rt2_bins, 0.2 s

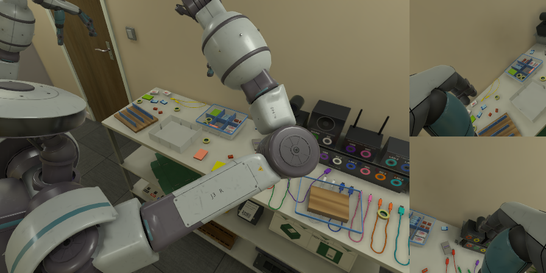R 694 10 571, 0 0 -100, 100 0 0, 119, tips 21 -14 152, 30 130 154, 6 130 155. L 415 615 604, 0 0 -100, -100 0 0, 118, tips 21 14 152, 29 -130 154, 6 -121 155. Base. Camera 113 -557 943, 48 59 -65, 74 -67 -5

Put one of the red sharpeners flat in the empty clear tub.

0 128 128 128 128 128 128 0 128 128 128 128 128 128 128 128 128 128 128 128 128 128 128 69 128 128 128 125 128 127 130 160 94 128 128 128
